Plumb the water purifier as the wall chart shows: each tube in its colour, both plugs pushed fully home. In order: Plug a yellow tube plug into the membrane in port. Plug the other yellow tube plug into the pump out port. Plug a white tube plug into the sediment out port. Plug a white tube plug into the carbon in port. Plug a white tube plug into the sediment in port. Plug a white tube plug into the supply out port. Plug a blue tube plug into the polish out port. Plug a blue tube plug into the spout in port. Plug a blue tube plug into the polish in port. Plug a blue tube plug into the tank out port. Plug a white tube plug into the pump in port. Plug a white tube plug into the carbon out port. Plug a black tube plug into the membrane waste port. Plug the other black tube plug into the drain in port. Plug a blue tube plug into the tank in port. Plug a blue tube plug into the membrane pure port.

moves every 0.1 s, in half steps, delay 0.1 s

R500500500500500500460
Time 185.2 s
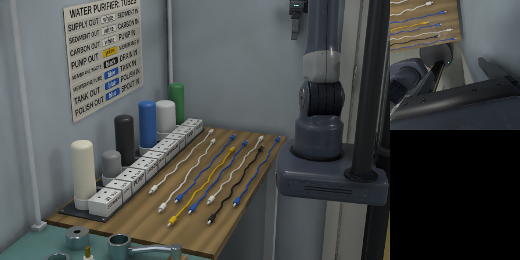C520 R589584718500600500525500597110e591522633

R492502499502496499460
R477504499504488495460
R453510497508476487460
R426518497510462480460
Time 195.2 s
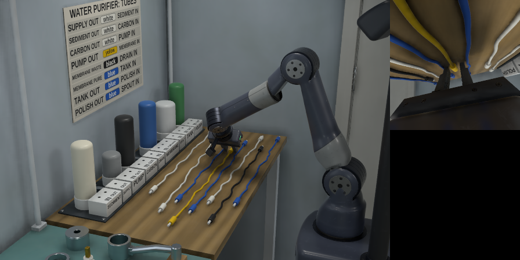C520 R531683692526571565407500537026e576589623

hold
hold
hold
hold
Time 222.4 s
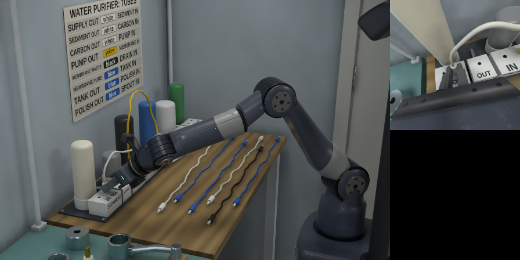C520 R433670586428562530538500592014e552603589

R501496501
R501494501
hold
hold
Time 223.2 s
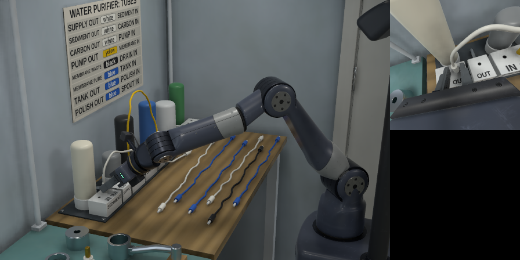C520 R433669585429564529538501592026e552603589

hold
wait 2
R514492497
R533484496
R561472505501498499500
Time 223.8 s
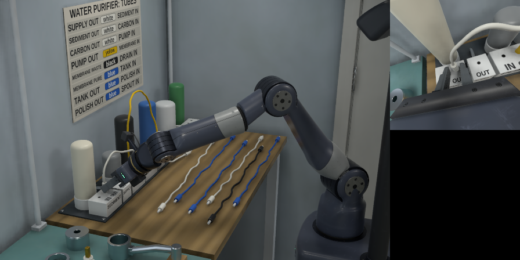C520 R434668585429564529538501592026e553602589

R582468521503496494500
R589474550506488483500
R587486580510480468500
R575498600513472456500
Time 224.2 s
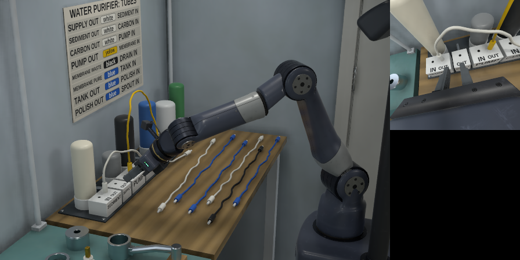C520 R449663590431567528534496594026e566592594

R561506605516466451500
R555508611518464446500
R554510612518464444500
R555510614518464444500
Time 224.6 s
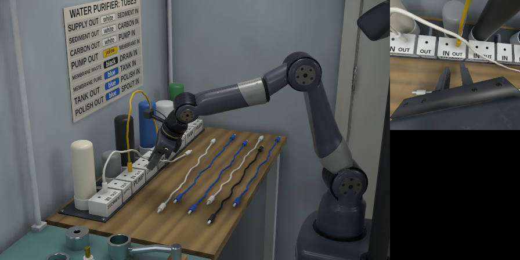C520 R464664616456587523501475597026e572588603

R554510615518462444500
R554510618518462444500
R554512618518464444500
R551512615519464445500
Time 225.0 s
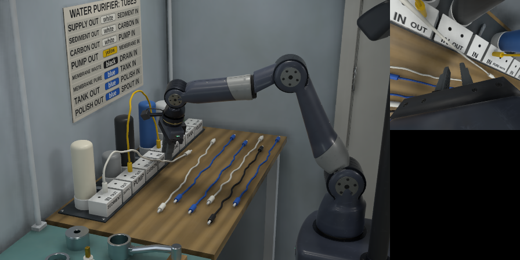C520 R476667641488596527463471588026e566592611

R548514615520462444500
R541520611520462444500
R533524602519464445500
R522526582518466449500
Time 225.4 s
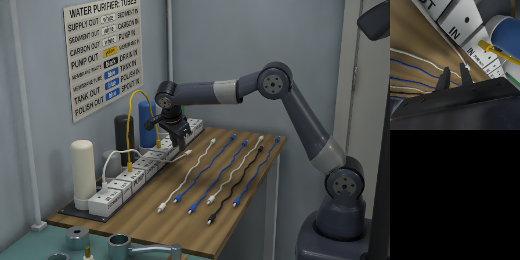C520 R485670665517590541430482569026e557599619

R511524562515470455500
R504518541512480469500
R501514524507488482500
R503508511504494490500
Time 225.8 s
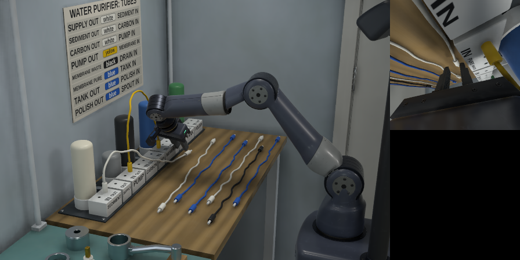C520 R487675677531579552416497554026e548608623

hold
R501500501
hold
hold
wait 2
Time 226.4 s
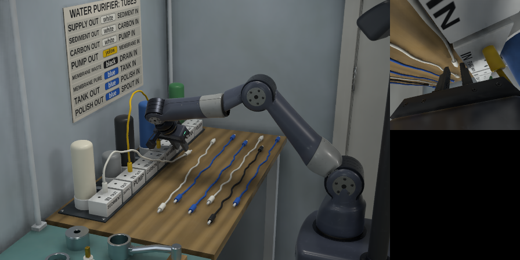C520 R487676678533577555414500552026e546609623

R513508516500498500500
R521520530500496500500
R524530533
R524544530499500499500
R519544526
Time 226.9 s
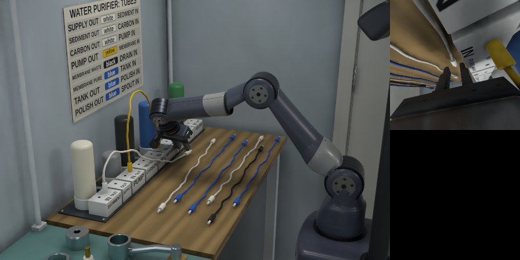C520 R488678681530577556413498549025e548608625

R506512509
hold
hold
R501498499500500500474
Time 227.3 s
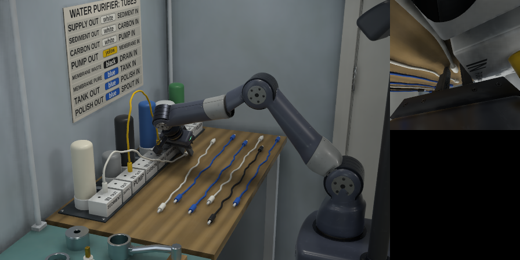C520 R491684685532577555414500550026e548609627

hold
hold
hold
hold
